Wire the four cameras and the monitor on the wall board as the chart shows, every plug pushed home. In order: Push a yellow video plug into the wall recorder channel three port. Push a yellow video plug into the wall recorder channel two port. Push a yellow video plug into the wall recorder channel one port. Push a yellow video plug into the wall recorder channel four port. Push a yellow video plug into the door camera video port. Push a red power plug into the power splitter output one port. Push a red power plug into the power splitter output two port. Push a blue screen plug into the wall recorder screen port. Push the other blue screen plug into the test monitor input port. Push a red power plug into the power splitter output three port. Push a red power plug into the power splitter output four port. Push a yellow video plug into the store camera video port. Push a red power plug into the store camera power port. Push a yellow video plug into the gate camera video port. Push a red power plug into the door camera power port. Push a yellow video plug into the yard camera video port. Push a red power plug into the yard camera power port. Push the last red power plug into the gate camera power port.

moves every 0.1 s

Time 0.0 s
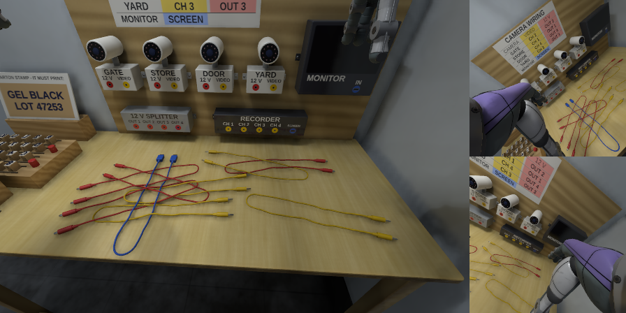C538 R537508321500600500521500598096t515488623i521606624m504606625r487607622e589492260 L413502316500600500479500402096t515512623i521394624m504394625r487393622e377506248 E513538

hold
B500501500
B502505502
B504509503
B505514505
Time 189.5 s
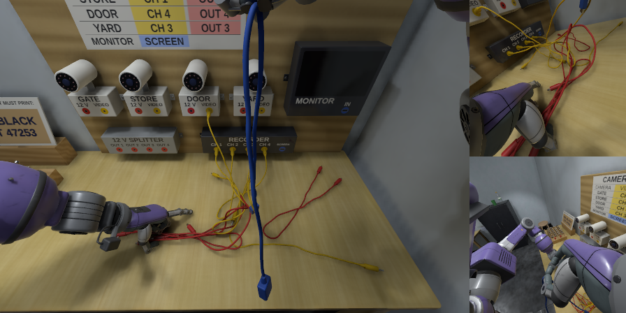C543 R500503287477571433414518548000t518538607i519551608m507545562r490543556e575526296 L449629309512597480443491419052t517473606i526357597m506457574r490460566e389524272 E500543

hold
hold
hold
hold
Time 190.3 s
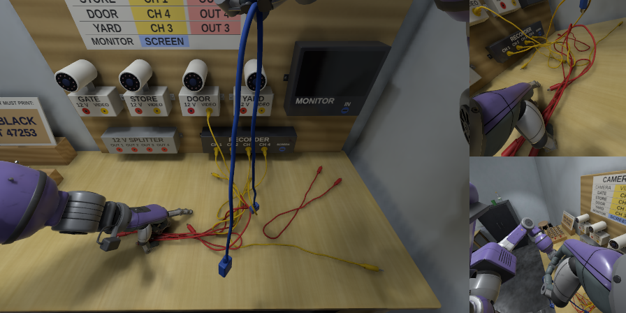C543 R500503287477571433414518548000t518538607i519551608m507545562r490543556e575526296 L449629309512597480443491419052t517473606i526357597m506457574r490460566e389524272 E500543

hold
hold
hold
hold
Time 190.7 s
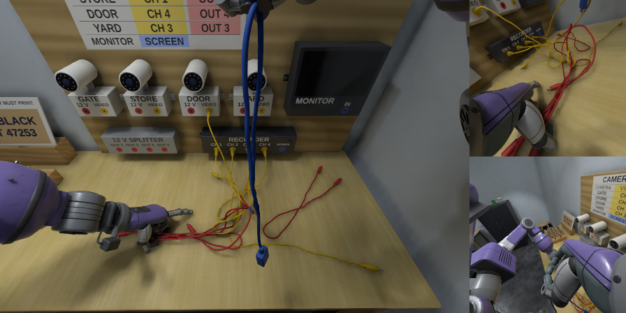C543 R500503287477571433414518548000t518538607i519551608m507545562r490543556e575526296 L449629309512597480443491419052t517473606i526357597m506457574r490460566e389524272 E500543

hold
hold
hold
hold
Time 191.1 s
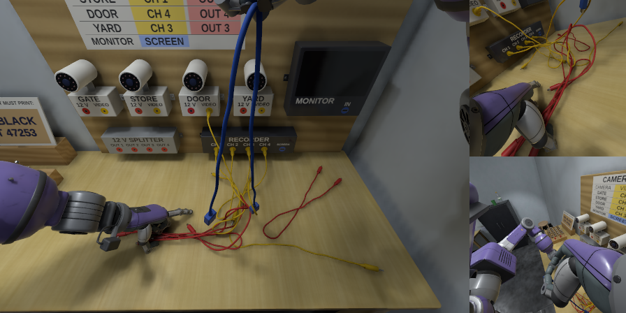C543 R500503287477571433414518548000t518538607i519551608m507545562r490543556e575526296 L449629309512597480443491419052t517473606i526357597m506457574r490460566e389524272 E500543

hold
hold
hold
hold
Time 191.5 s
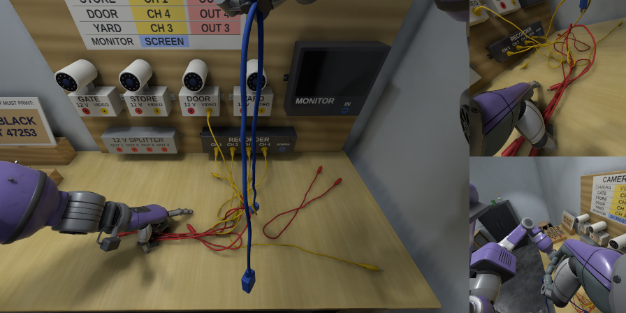C543 R500503287477571433414518548000t518538607i519551608m507545562r490543556e575526296 L449629309512597480443491419052t517473606i526357597m506457574r490460566e389524272 E500543

hold
hold
hold
hold
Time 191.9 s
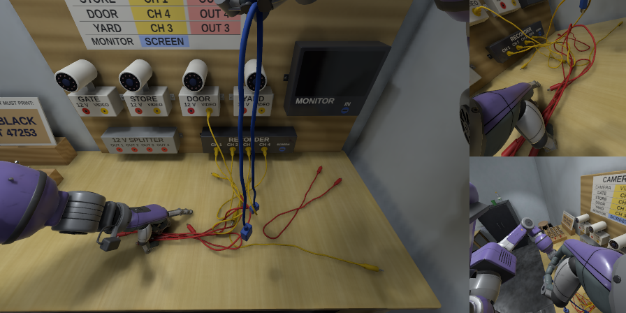C543 R500503287477571433414518548000t518538607i519551608m507545562r490543556e575526296 L449629309512597480443491419052t517473606i526357597m506457574r490460566e389524272 E500543

hold
hold
hold
hold
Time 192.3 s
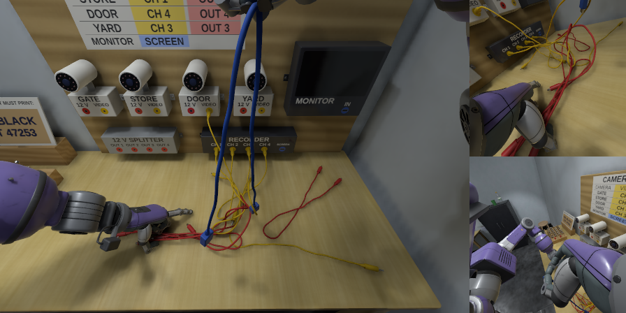C543 R500503287477571433414518548000t518538607i519551608m507545562r490543556e575526296 L449629309512597480443491419052t517473606i526357597m506457574r490460566e389524272 E500543

hold
hold
hold
hold
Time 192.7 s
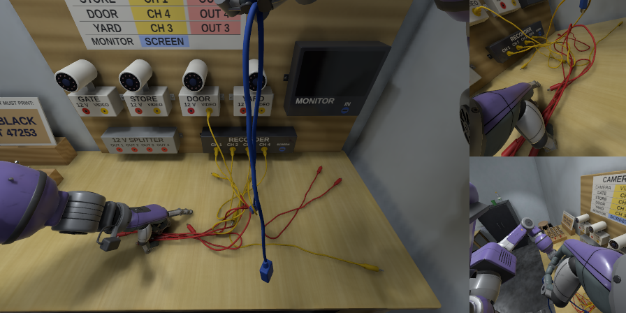C543 R500503287477571433414518548000t518538607i519551608m507545562r490543556e575526296 L449629309512597480443491419052t517473606i526357597m506457574r490460566e389524272 E500543

hold
hold
hold
hold
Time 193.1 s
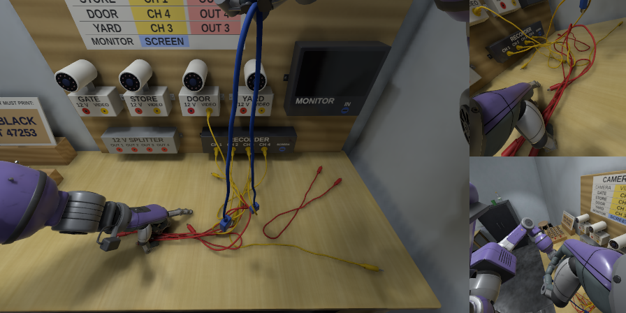C543 R500503287477571433414518548000t518538607i519551608m507545562r490543556e575526296 L449629309512597480443491419052t517473606i526357597m506457574r490460566e389524272 E500543

hold
hold
hold
hold
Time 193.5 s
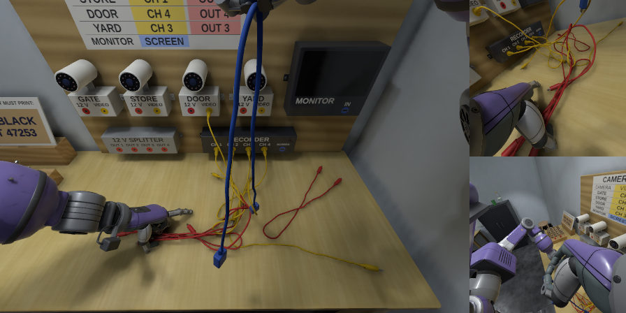C543 R500503287477571433414518548000t518538607i519551608m507545562r490543556e575526296 L449629309512597480443491419052t517473606i526357597m506457574r490460566e389524272 E500543

hold
hold
hold
hold
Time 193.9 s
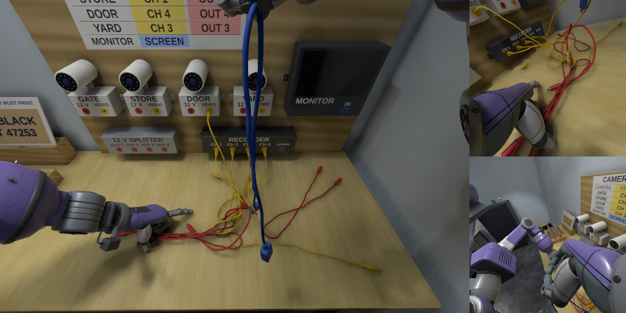C543 R500503287477571433414518548000t518538607i519551608m507545562r490543556e575526296 L449629309512597480443491419052t517473606i526357597m506457574r490460566e389524272 E500543

hold
hold
hold
hold
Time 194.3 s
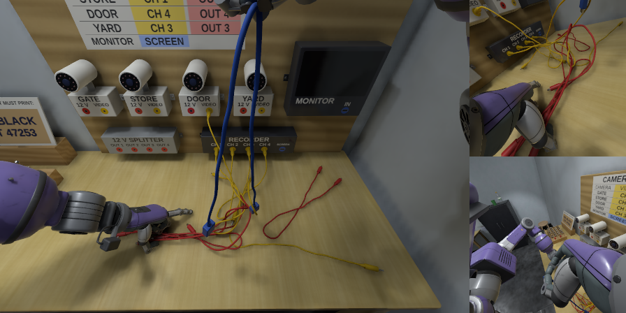C543 R500503287477571433414518548000t518538607i519551608m507545562r490543556e575526296 L449629309512597480443491419052t517473606i526357597m506457574r490460566e389524272 E500543

hold
hold
hold
hold
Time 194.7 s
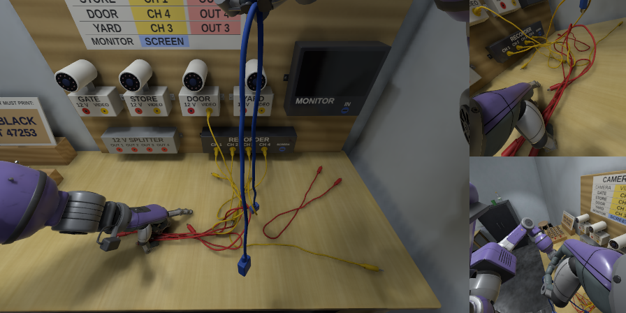C543 R500503287477571433414518548000t518538607i519551608m507545562r490543556e575526296 L449629309512597480443491419052t517473606i526357597m506457574r490460566e389524272 E500543

hold
hold
hold
hold
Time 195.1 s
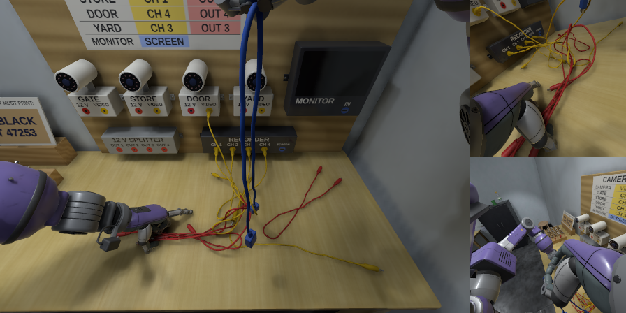C543 R500503287477571433414518548000t518538607i519551608m507545562r490543556e575526296 L449629309512597480443491419052t517473606i526357597m506457574r490460566e389524272 E500543

hold
hold
hold
hold
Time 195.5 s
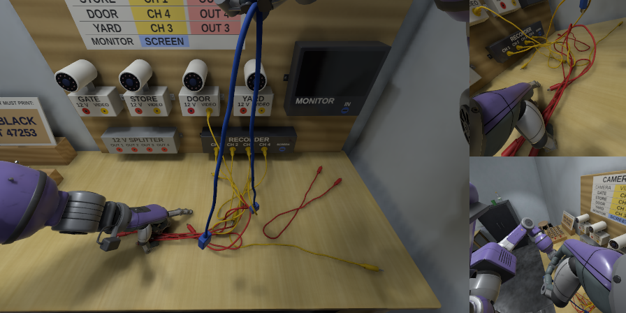C543 R500503287477571433414518548000t518538607i519551608m507545562r490543556e575526296 L449629309512597480443491419052t517473606i526357597m506457574r490460566e389524272 E500543

hold
hold
hold
hold
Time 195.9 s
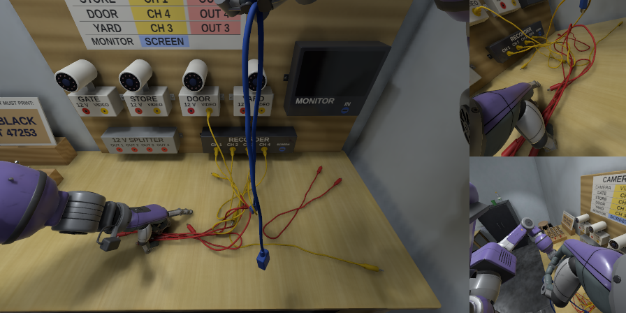C543 R500503287477571433414518548000t518538607i519551608m507545562r490543556e575526296 L449629309512597480443491419052t517473606i526357597m506457574r490460566e389524272 E500543

hold
hold
hold
hold
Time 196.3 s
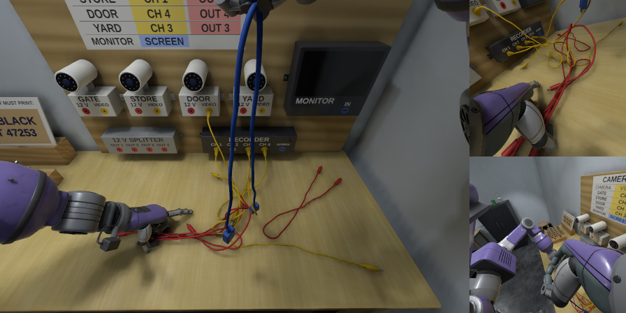C543 R500503287477571433414518548000t518538607i519551608m507545562r490543556e575526296 L449629309512597480443491419052t517473606i526357597m506457574r490460566e389524272 E500543

hold
hold
hold
hold
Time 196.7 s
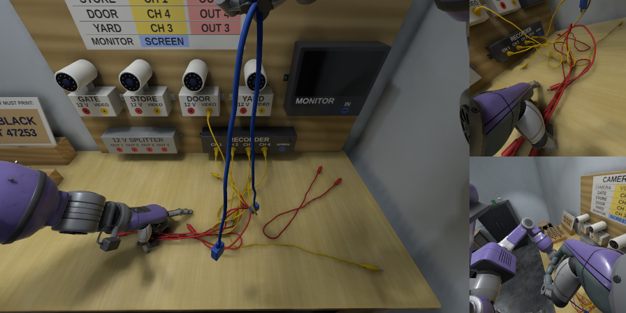C543 R500503287477571433414518548000t518538607i519551608m507545562r490543556e575526296 L449629309512597480443491419052t517473606i526357597m506457574r490460566e389524272 E500543

hold
hold
hold
hold
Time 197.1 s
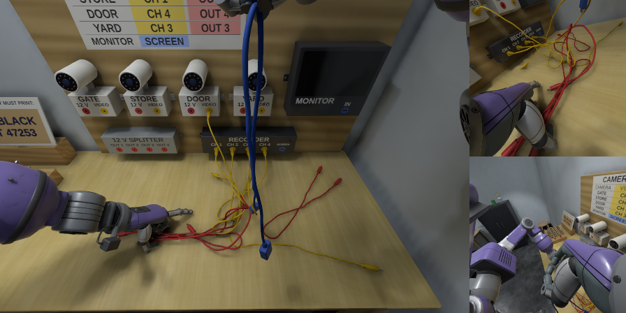C543 R500503287477571433414518548000t518538607i519551608m507545562r490543556e575526296 L449629309512597480443491419052t517473606i526357597m506457574r490460566e389524272 E500543

hold
hold
hold
hold
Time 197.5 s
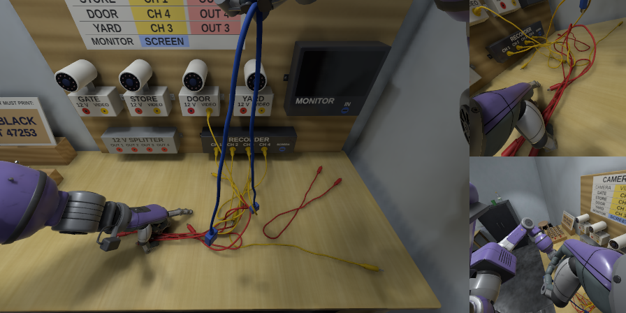C543 R500503287477571433414518548000t518538607i519551608m507545562r490543556e575526296 L449629309512597480443491419052t517473606i526357597m506457574r490460566e389524272 E500543

hold
hold
hold
hold
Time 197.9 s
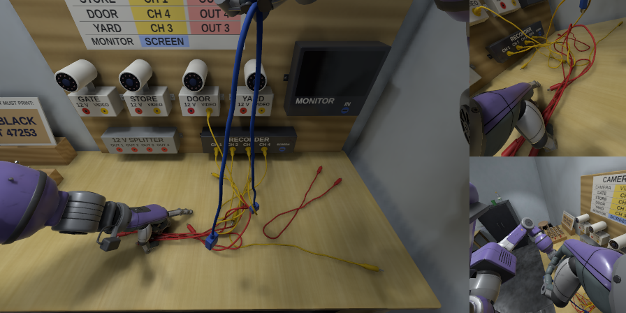C543 R500503287477571433414518548000t518538607i519551608m507545562r490543556e575526296 L449629309512597480443491419052t517473606i526357597m506457574r490460566e389524272 E500543

hold
hold
hold
hold
